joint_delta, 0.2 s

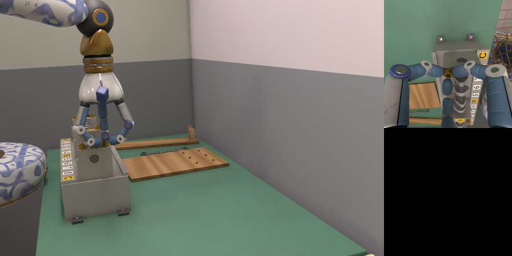R joints 99 54 92 118 -57 75 -132, 368 -219 149, 0 0 -100, -84 55 0, 17, tips 0 -17 132, 14 8 132, -15 8 133. Torso joints 458. Base. Camera 306 -1027 353, 29 93 -22, 95 -30 -4

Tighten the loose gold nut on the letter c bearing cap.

R496547527501466541301494t500504500i497499500m504498499
